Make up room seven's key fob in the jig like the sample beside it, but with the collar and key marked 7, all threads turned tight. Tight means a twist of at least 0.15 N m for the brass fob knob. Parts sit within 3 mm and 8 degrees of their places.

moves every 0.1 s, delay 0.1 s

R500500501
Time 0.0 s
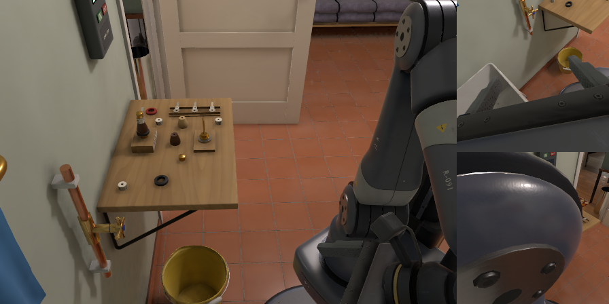C541 R525622318432559544552496585110e570551369

B499498500
B495494500
B489489500
B483483500
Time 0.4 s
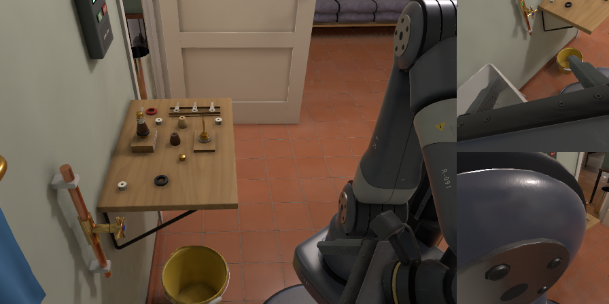C541 R525622320432559544552496585110e570551370

R500499502 B478477499
B474471499
B470467500
B466463500
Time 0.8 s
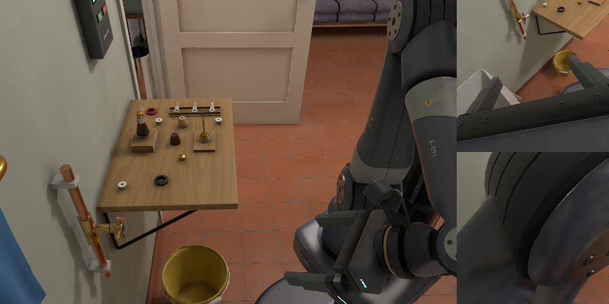C541 R527622335433559545553496585110e571551384

B462460499
B459455499
B457453499
B455451499
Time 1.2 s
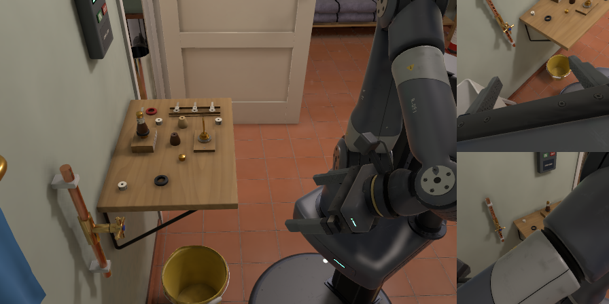C541 R530622360433559545553496585110e575551407

B452449499
B452449499
B452448499
B453448499
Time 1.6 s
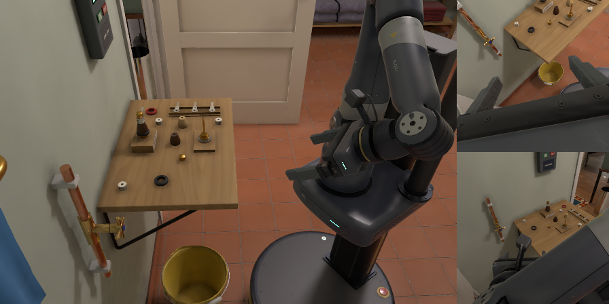C541 R534622391433559545553496585110e579551437

B453449500
B455452500
B457454499
B461457499
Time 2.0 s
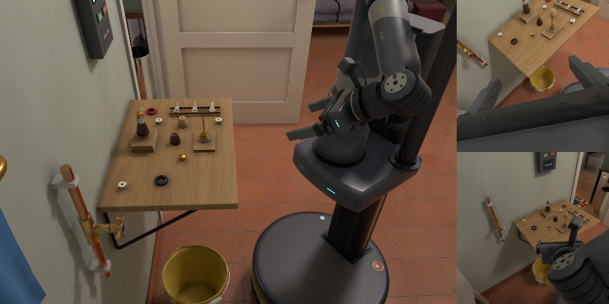C541 R538622421433559545553496585110e583551467

B463460499
B467465499
B472470500
B477474500
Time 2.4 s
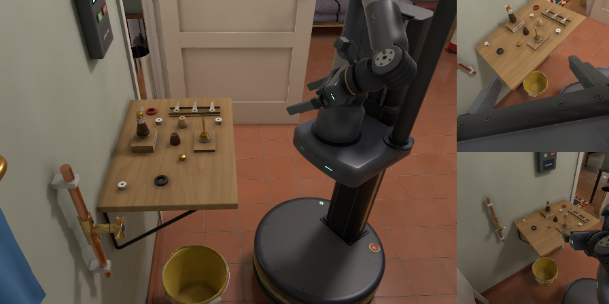C541 R541622443433559545553496584110e586551491

B481480500
B486485499
B491491500
hold
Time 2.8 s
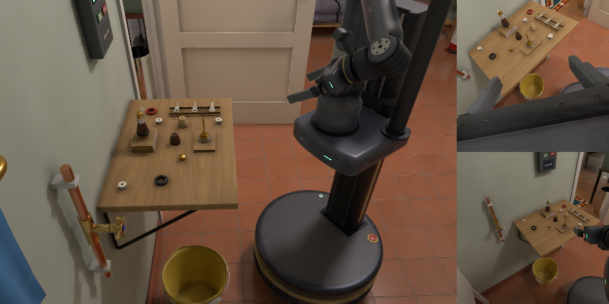C541 R543622454433559545553496584110e588551504

hold
hold
hold
hold
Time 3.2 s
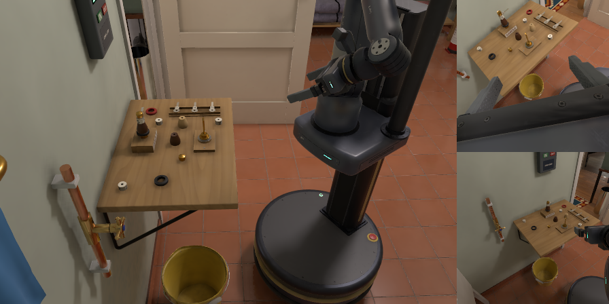C541 R543622455433559545553496584110e588551505

R496502501497503500500
R492505500494507499500
R487510500489513498500
R483513499484518498500
R480516498478523498500
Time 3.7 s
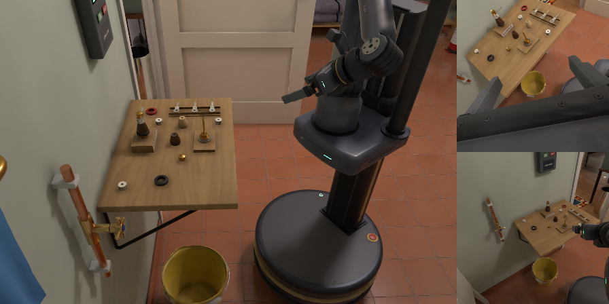C541 R540624454439564546562503578110e588551504

R478517497475526499500
R478516497473528500500
R480515496474529500500
R481514496474529500500
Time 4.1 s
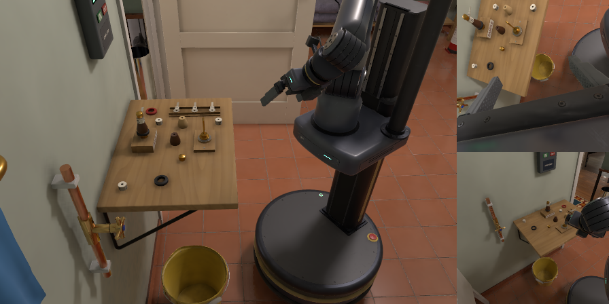C541 R531632453457581540587524544110e586551502

R481514496475529501500
R482512496476530501500
R482512496476531500460
R482511496477530500460
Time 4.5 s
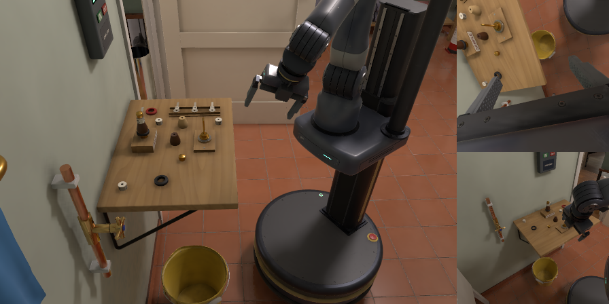C541 R522638451472593523594531489110e585552502

R482511495477531500460
R483510495478532500466
R483510496479532499500
R482510496479533498500
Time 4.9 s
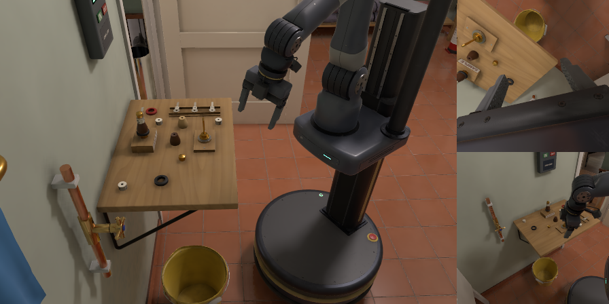C541 R514643449478597501577518438082e584552502

R482509496480533498500
R483509496480533497500
R483509496480532497500
R482508496481532496500
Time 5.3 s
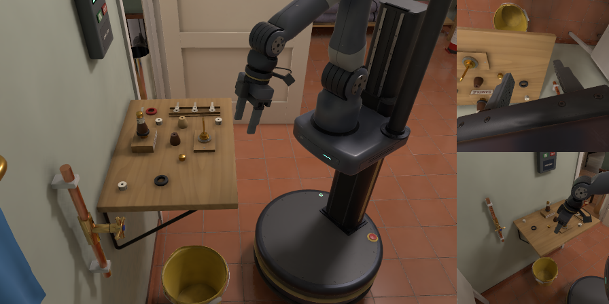C541 R506647447477596482536491407066e581552501

R481508497481533495500
R481508497481534495500
R481508497481533495500
R481508497480533494500
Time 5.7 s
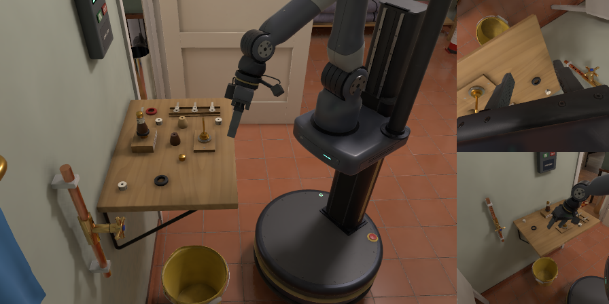C541 R498651445471590468486463408066e577552500

R481509498481533494500
R480509498481533494500
R480509498481533493500
R479508499481533493500
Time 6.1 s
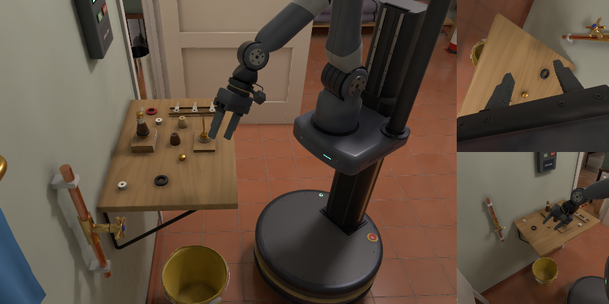C541 R489655444461583460442444442066e571553498

R478509499481533494500
R477510499481533494500
R477510499481533494500
R476510500480533495500
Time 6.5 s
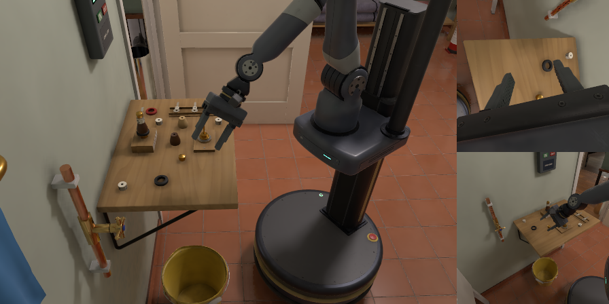C541 R480659443448575460419442495066e564555494

R476510500480533495500
R476511500479532496500
R475511499479531497500
R474511500478529498500
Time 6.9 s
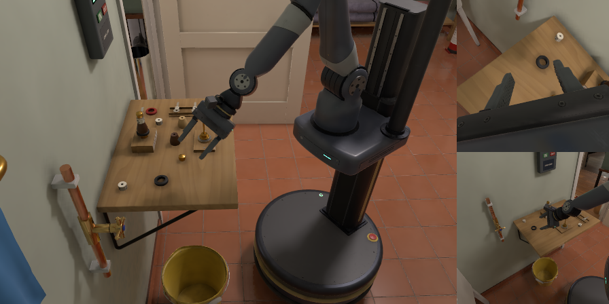C541 R469664443435569467427455551066e556559489

R474512500478528499500
R475512500479526500500
R477512500482523501500
R478511501485520501500
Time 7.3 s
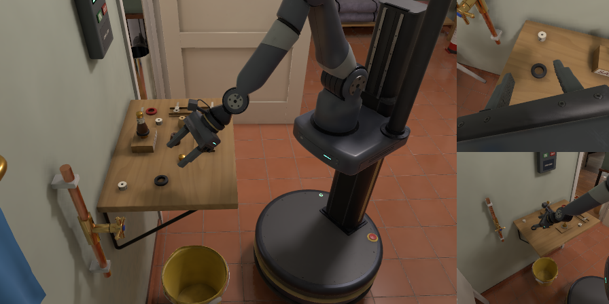C541 R457670443424561476456480588066e546566482

R480511501488517501500
R484511501491512501500
R488511500494508501500
R493508500497504500500
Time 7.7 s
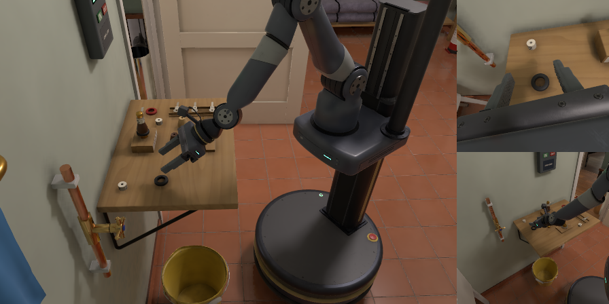C541 R448675443419556485480497598066e538572477

R497505500499501500500
hold
hold
R501499501
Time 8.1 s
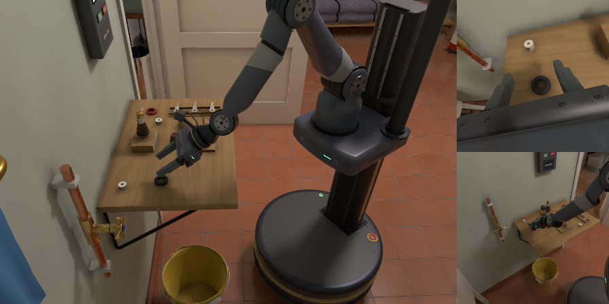C541 R446678443418556487484500599066e535575475

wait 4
R501499501
hold
hold
R499504502
R497510502
R497518501
